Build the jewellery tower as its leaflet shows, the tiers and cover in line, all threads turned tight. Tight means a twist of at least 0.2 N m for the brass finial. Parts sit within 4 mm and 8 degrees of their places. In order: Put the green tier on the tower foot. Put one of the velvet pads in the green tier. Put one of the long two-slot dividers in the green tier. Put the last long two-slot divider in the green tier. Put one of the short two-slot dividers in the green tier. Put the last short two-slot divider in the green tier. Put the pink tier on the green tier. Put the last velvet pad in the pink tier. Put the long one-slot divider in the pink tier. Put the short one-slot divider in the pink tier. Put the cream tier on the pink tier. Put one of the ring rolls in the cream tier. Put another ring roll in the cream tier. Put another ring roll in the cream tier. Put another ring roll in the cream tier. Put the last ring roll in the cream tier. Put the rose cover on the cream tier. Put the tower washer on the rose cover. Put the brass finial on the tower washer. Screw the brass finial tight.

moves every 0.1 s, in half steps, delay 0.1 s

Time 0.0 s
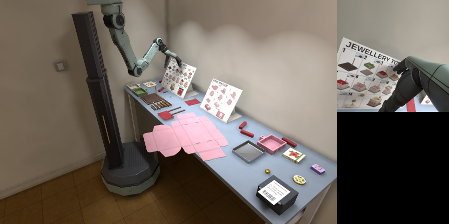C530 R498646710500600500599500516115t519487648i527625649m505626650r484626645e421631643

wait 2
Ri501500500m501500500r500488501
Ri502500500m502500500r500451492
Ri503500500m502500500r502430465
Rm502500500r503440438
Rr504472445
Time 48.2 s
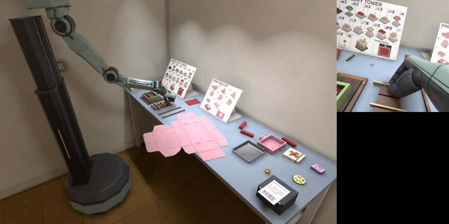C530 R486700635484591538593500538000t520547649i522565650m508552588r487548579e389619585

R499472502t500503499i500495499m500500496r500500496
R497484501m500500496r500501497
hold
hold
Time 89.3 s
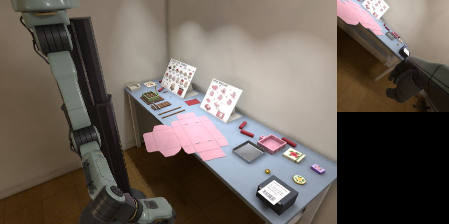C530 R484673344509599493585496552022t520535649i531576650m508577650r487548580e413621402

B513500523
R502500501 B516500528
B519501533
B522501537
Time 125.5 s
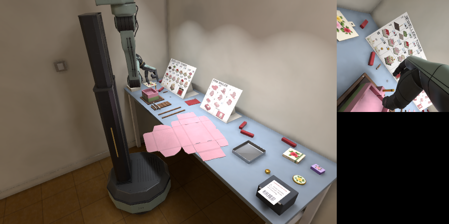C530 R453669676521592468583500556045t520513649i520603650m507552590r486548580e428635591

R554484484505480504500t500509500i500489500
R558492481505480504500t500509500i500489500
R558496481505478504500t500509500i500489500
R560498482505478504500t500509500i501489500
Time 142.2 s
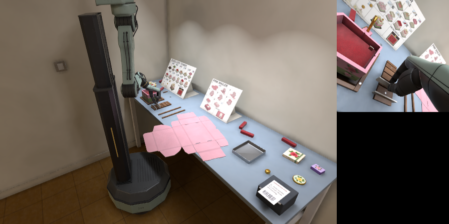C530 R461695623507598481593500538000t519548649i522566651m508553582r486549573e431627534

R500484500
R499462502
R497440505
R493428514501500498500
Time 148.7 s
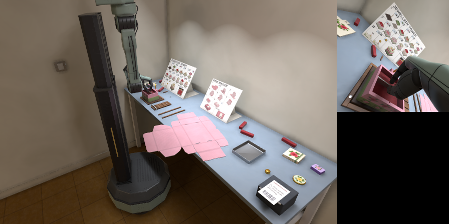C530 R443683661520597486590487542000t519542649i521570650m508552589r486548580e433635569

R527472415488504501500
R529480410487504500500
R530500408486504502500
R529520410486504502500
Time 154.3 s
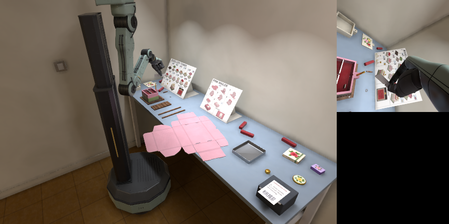C530 R474646659540592505509490599000t520548649i522566651m508553578r486551570e422633555

R556498504503478499500
R560500504503476499500
R563502503503476499500
R568514501504476500500
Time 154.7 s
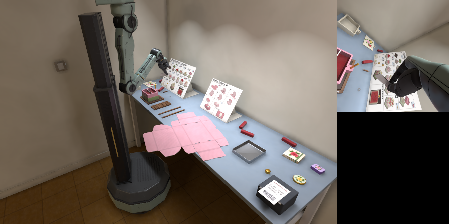C530 R488645661538591516489487599000t520548649i522566651m508553578r486551570e422635567

R572534501502474501500
R564552501502476501500
R543564503503484499500
R521560501501492498500
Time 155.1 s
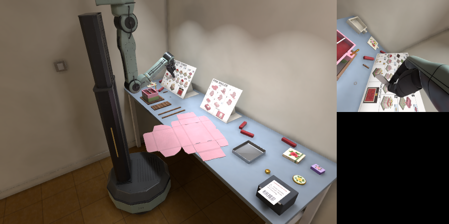C530 R501654662534591524474485595000t520548649i522566651m508553578r486551570e428636574

R505546498
R498526499
R500510500t501505498i500495498
Rt501504499i500496499m500500502r500499501
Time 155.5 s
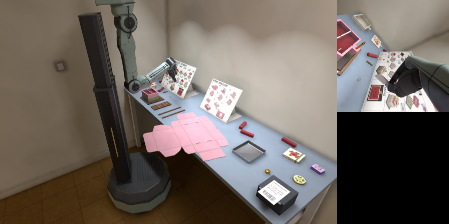C530 R502662662534591524471485595000t520548649i522565651m508553578r486551570e427636574

Rr500499502
Rm500499503r500499503
B496500500
B487500500
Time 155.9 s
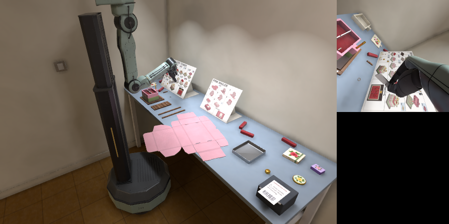C530 R502662662534591524471485595000t520548649i522566651m508553581r486550572e427636574

B474500500
B462500500
B454500500
B449500501
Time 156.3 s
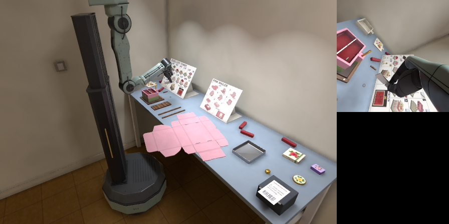C530 R487662659534591524471485595000t520548649i522566651m508552582r486550573e412636571

B446500501
B448500500
B454500500
B463500500
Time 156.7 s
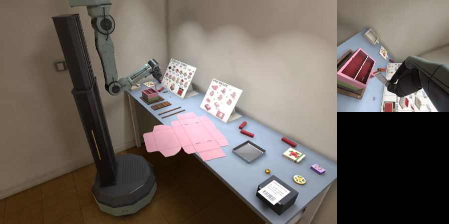C530 R464662656535591524471485595000t520548649i522566651m508552582r486550573e389636568

B474500500
B486500500
hold
R504502500499498502500
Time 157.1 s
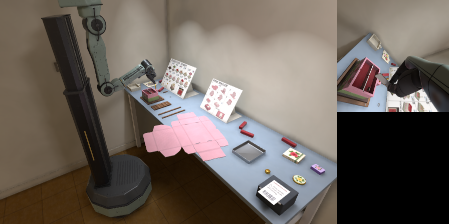C530 R457662654535590524471486595000t520548649i522566651m508552582r486550573e382636566

hold
hold
hold
hold
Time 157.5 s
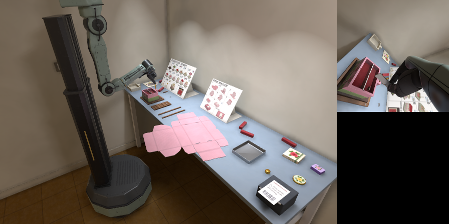C530 R457662654534591524471486594000t520548649i522566651m508552582r486550573e383636567

hold
R502502501
R493510506500498500500
R483522512500494500500
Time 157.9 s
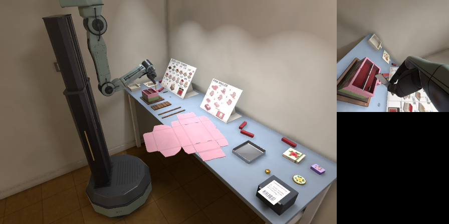C530 R457663655534591525470486594000t520548649i522566651m508552582r486550573e382636566

R474538521500490500500
R469550527500490500500
R467554528500488500500
R468552525502488501500
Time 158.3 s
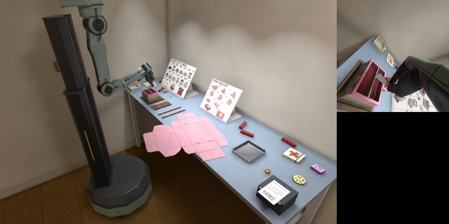C530 R450673660532591527463486592000t520548649i522566651m508552582r486550573e382636565

R480540515t501505498i501495498
R491526505t501506498i501494498
R497512501500498500500t501505498i501495498m500501499r500500499
Rt501504499i501496499
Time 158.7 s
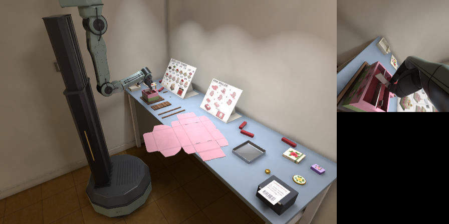C530 R447680662531591528460486590000t520548648i522566651m508553582r486550573e381636565

Rm500501500
R500500500m500500501r500500501
hold
R500500500
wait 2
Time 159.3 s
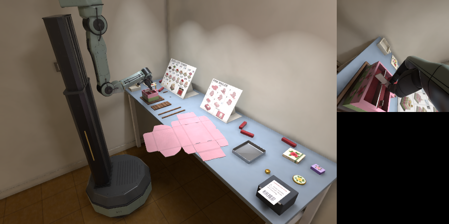C530 R447680663531591528459486590000t520548649i522566651m508553582r486550573e381636565

R501500498504496502500
R499498497506490505500
R499498497505492504500
hold
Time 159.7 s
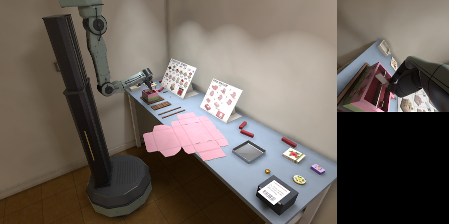C530 R447680662527591532456482588000t520548649i522566651m508553582r486550573e382636566

R500500500
hold
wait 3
R500504500
R500510500
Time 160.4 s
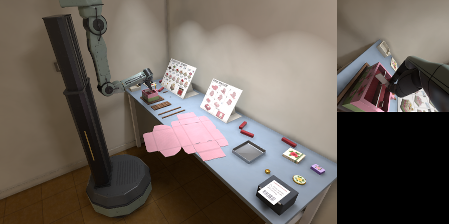C530 R447680662527591532456482588000t520548649i522566651m508553582r486550573e382636566

R500512500
R500512500
R500508500
hold
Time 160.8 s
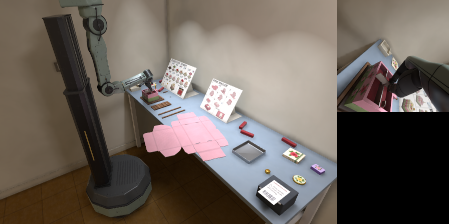C530 R447682662527591532456482588000t520548649i522566651m508553582r486550573e382636566

hold
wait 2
R500510500
R500522500501500498500
R500522500
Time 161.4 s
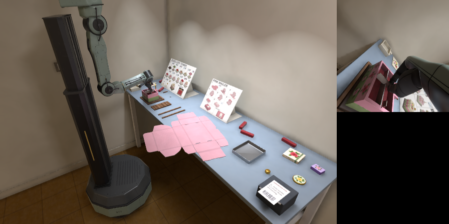C530 R447685662527591532456482588000t520548649i522566651m508553582r486550573e382636566

R500516500t501503499i500496499
R500508500t500501500i500499500
Rt500499500i500501500
hold
